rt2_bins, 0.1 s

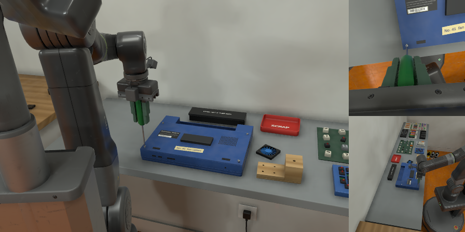R 386 -64 968, 0 0 -100, -39 -92 0, 24. Base. Camera -486 -192 1438, 88 3 -47, 0 -100 -5

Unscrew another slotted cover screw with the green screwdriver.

0 128 128 128 128 128 171 255 128 128 128
